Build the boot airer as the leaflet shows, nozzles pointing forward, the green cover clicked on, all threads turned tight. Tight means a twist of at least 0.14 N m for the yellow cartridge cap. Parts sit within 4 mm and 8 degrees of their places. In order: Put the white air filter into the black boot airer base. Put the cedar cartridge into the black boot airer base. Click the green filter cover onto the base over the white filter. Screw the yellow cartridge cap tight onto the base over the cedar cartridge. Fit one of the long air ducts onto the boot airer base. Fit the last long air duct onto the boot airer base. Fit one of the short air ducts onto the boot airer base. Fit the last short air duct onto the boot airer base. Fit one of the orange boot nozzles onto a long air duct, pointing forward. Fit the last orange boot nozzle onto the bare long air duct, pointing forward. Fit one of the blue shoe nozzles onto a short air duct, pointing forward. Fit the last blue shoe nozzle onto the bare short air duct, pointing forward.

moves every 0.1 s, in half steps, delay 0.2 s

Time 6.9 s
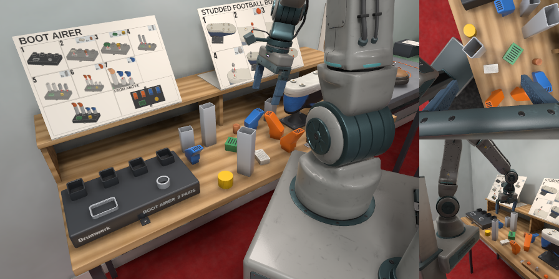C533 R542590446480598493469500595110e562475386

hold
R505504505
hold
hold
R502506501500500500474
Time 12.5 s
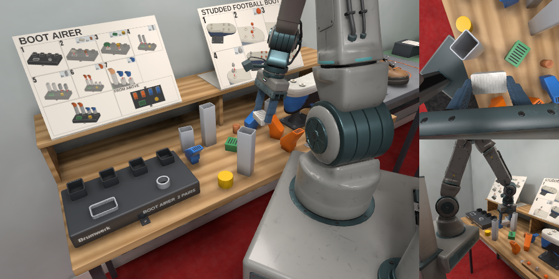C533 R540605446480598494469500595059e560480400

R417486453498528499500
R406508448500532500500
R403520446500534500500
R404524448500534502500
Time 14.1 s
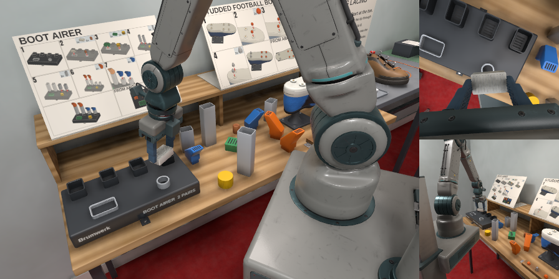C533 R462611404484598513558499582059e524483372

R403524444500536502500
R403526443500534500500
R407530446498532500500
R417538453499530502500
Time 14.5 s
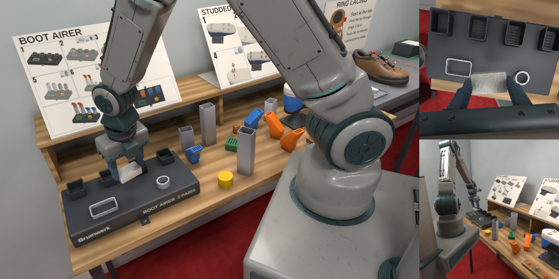C533 R442616392487598517576499565059e509493359

R434546462500524502500
R462548478500514502500
R488546493
R502528501
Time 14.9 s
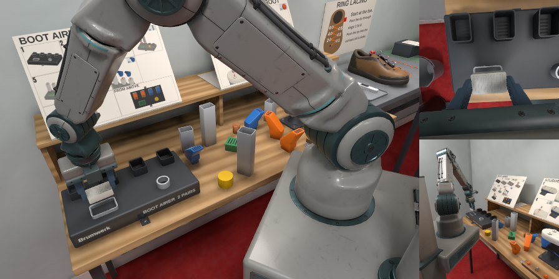C533 R427624384490598519586499551059e497504350

R505512503
hold
hold
hold
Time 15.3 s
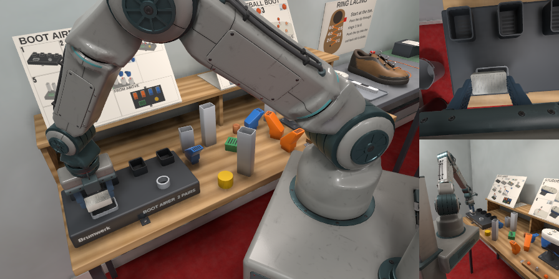C533 R427628384489598519586500551059e495506351

hold
hold
R503498503
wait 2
R504500501
hold
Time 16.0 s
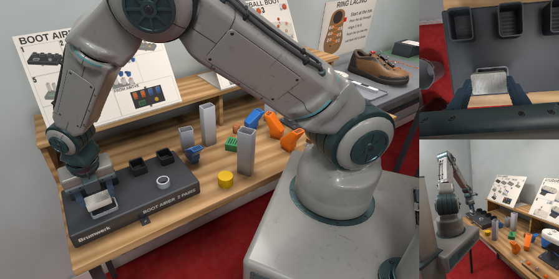C533 R427628384489598519586500551059e495506351

hold
R505502503
R505506505
R507508504
R507508504
R507508504500502500500
R508508506
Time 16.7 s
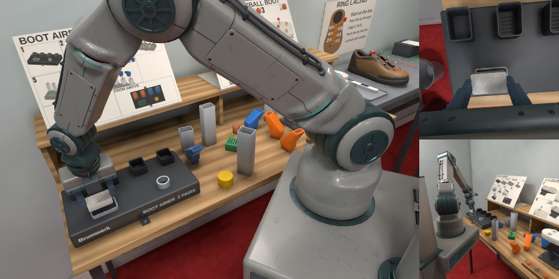C533 R427628385489598519586500551059e495506351

R507508504
R507510503
R505510503
R503512503
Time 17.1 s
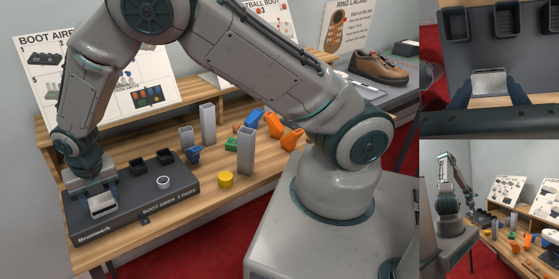C533 R428630385490598519586500551059e494507351

R502512501
R504512501
R504510501
R505510503
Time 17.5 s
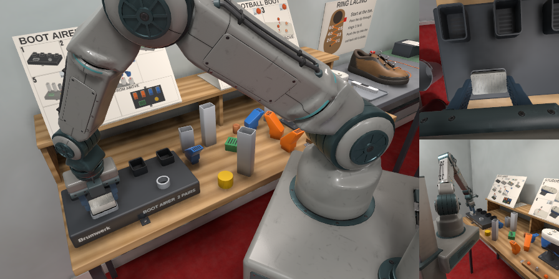C533 R428632385490598519586500551059e494508351

R504512501
R502512501
R502510501
R504500501
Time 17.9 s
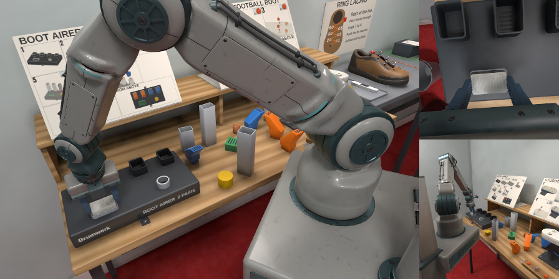C533 R428634385489598519586500551059e493509352

hold
hold
hold
hold
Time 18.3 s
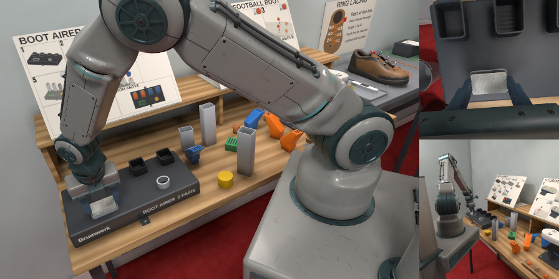C533 R428634385489598519586500551059e493509352

hold
R502500501500500500512
hold
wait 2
R505498503
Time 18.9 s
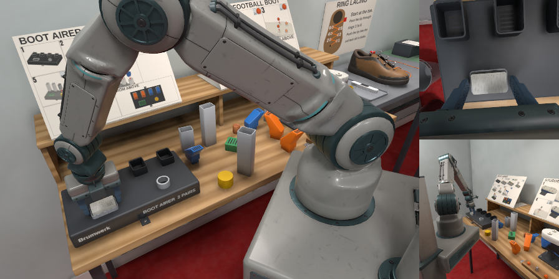C533 R428634385489598519586499551071e493509351

R505480503
R505456503498500500470
R513428513498502500500
R527414529500506500500
R546418549500510500500
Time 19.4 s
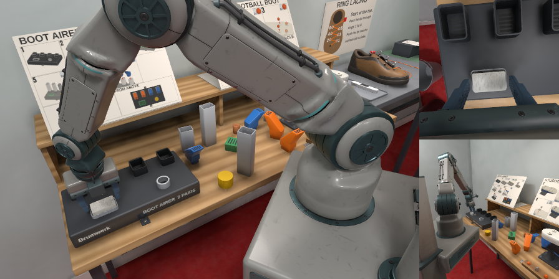C533 R428630385489598519586500551053e495507351

R562432566500512500500
R574452579500514500500
R577466585500516500500
R580478586500516500500
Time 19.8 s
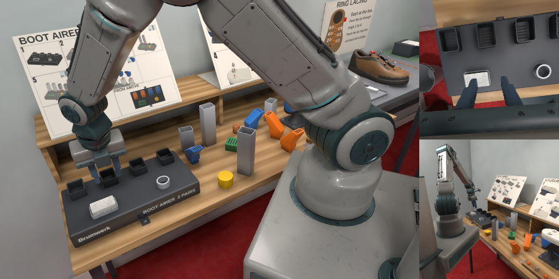C533 R438613396490598519589500545041e507494357

R580486588500516500500
R582490590500518498500
R582490590498518499500
R582490588498518500500
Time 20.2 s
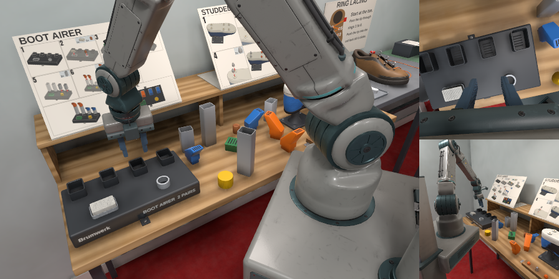C533 R454608413493598520594500534041e514488365

R584490589500516500500
R582490590500516500500
R580490588500516500500
R582492588500518500500
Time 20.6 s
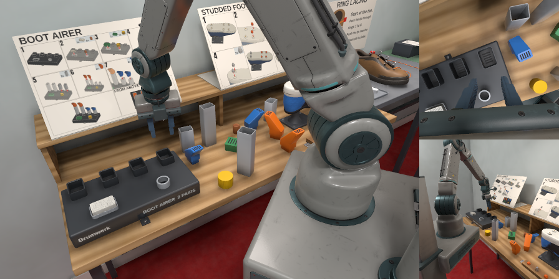C533 R470606430495598520597500523041e520485374

R582492588500518500500
R582492588500516500500
R580490590500516500500
R582490590500516500500
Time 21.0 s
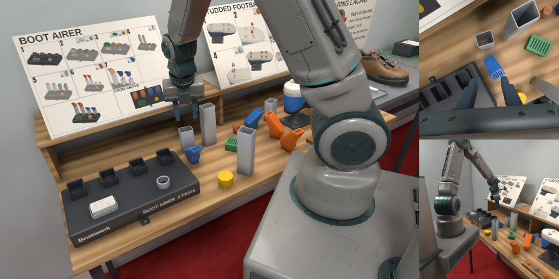C533 R486603448498598521599500511041e524485383

R582492590500518500500
R582498588500516500500
R580506588500516500500
R579524584500516500500
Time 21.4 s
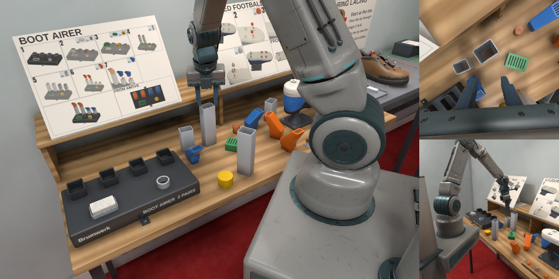C533 R501601463500598521600500500041e526485390

R574544581500516500500
R563568569500512500500
R550588558500510500500
R534604541500508500500
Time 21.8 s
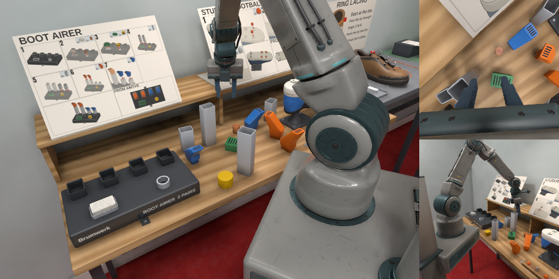C533 R516605480502598520599500489041e527490404

R522610526
R511596514
R505574505
R502542501
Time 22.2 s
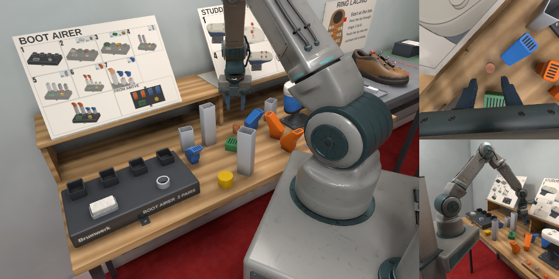C533 R524627489504598520599500483041e526504423

hold
hold
hold
hold
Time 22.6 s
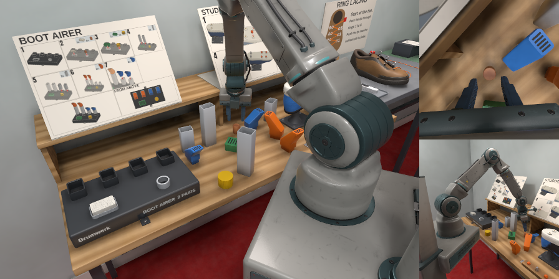C533 R524634489504598520599500484041e526507426

hold
hold
R502504501
R502506501
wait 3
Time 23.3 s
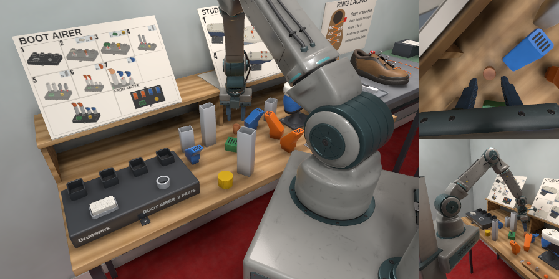C533 R524634489503598520599500484041e526507426

R505516503
R505530505
R506538507
R504538507502500501500
R506534507
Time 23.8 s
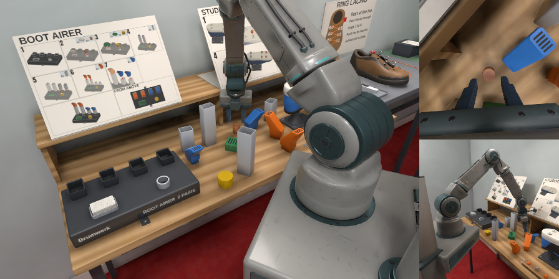C533 R525638490504598520599500484041e526510428

R506532507
R503520505
hold
hold
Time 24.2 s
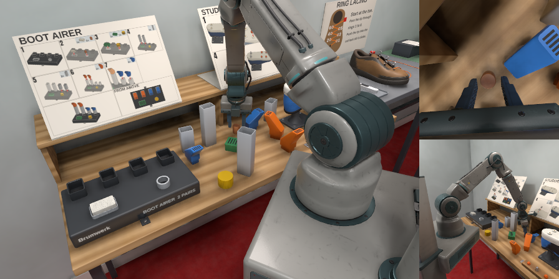C533 R525643491503598521599500483041e527513431

hold
hold
R502504501500500500472
hold
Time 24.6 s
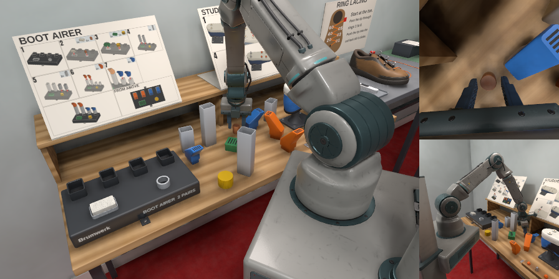C533 R525644491503598521599501483041e527514432

hold
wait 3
R503482497
R502456491
R502422489e465448428
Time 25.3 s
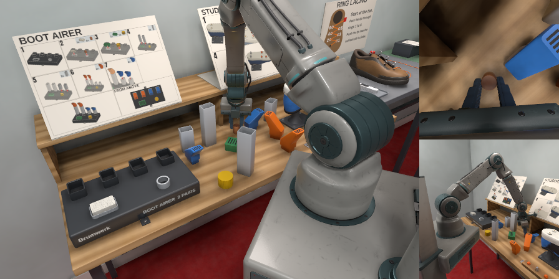C533 R525644491503598521599500483026e527514432

R500404490e466440415
R500392492
R498392490
R492394483498498500500
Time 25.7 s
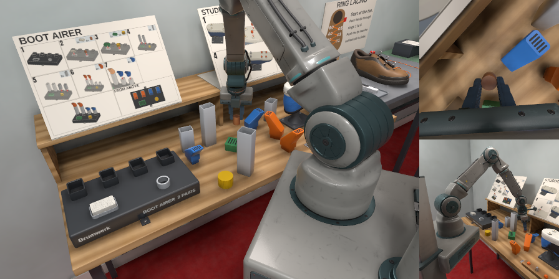C533 R524630489503598522599501483026e526505423

R481400470498496499500
R468416450498494499500
R456434434498492500500
R447460422500490500500
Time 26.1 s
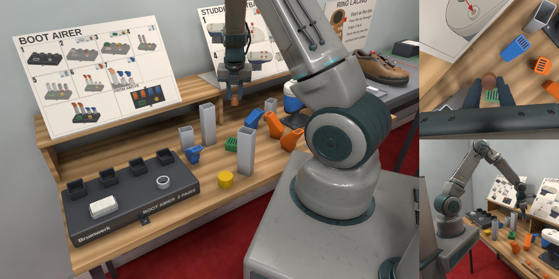C533 R522608485503598521599501485026e527493408

R441482415500490500500
R436504410498488499500
R436516410498488499500
R436522410498488500500
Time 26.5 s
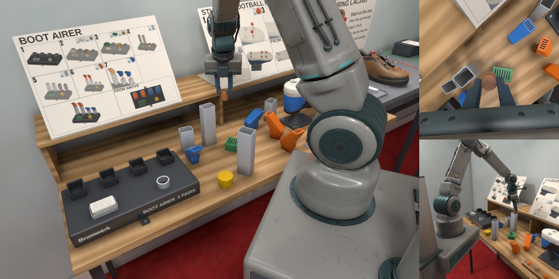C533 R509597468501598522600500492026e529484390

R438522410498488500500
R438524410498488500500
R438524412500490500500
R436524412500490500500
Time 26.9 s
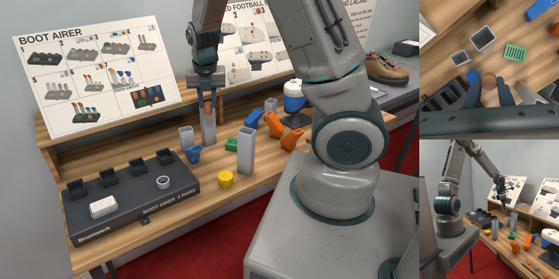C533 R496601449500598521600500500026e527483380

R438524410498488500500
R438526410498488500500
R438528412498488500500
R439534414500490500500
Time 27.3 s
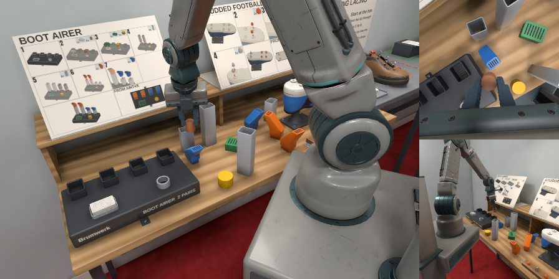C533 R482605430499598521600500508026e523483371

R442544419500490500500
R451556429498490500500e432544448
R463566445499492502500
R479564470
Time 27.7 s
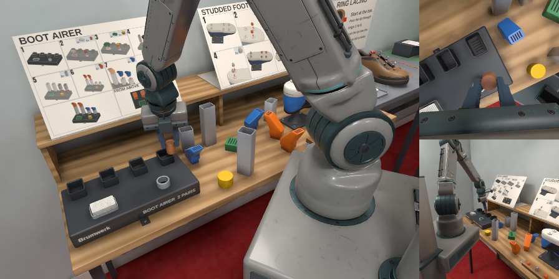C533 R469613413498598521599499515026e515488363

R493556489
R502534501
hold
hold
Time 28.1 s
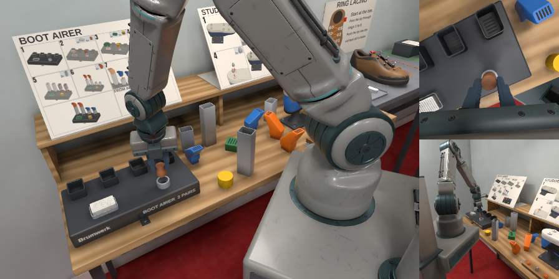C533 R465625407497598520598500518026e507494363

hold
hold
hold
hold
R503502503
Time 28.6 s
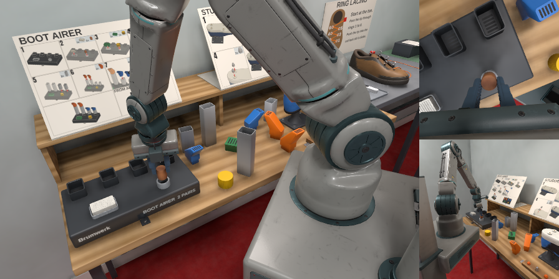C533 R465625407496598520598500518026e507494363

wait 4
R504504499
R503508497
R503510497
R504510499
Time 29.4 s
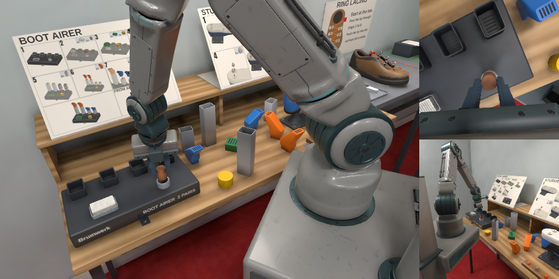C533 R465625407496598520598500518026e507494363

R504510501500500500500
R502512501
R502514501
R503514503
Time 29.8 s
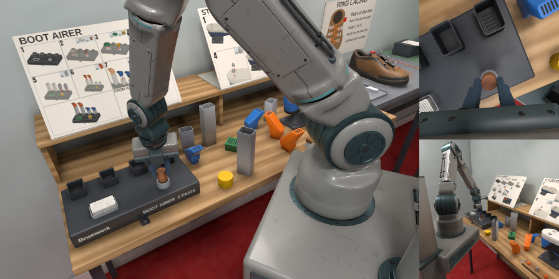C533 R465627406497598520598500518026e506495363

R503514503
R503514503
R503514503
R503514503
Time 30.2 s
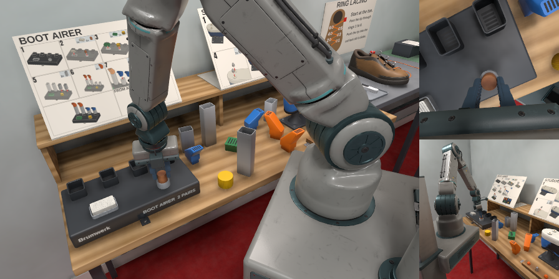C533 R465629406497598520598500518026e504496364

R503514503
R503514503
R502502501
hold
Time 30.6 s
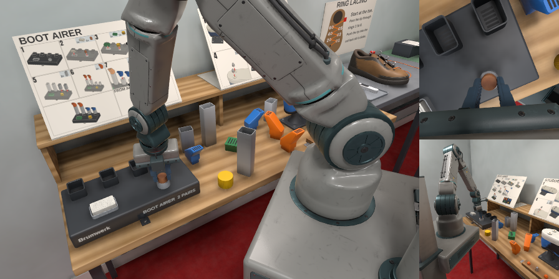C533 R465631406497598520598500518026e503497364

hold
hold
hold
hold
R503502503500500500512
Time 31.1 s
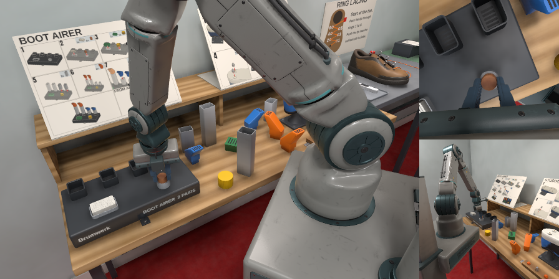C533 R465631406497598520598500518026e503497364

hold
R503502503
R505490503
R505470503500500500536
R515460511498494500500
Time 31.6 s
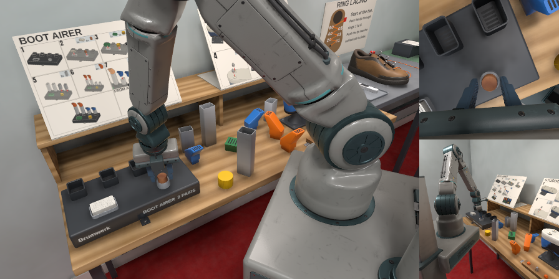C533 R465631407497598520598500518038e503497364

R529462526498486500500
R549472550496476499500
R565482569493468497500
R578492580491462498500
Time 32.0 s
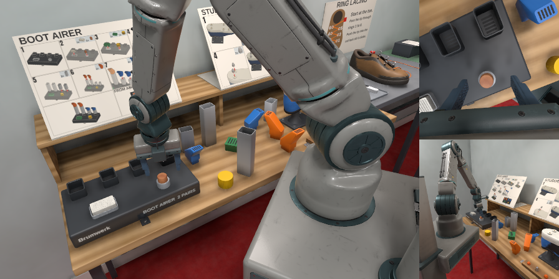C533 R467624408496598520597500522074e509492365

R583500585491460498500
R581502586493458497500
R581504584493458496500
R583506583492458494500
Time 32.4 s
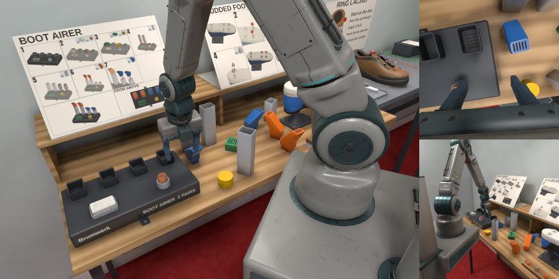C533 R481622423493599513589500546074e520487384

R585506585492460494500
R585508585495460495500
R583508583495460495500
R585514583494458493500
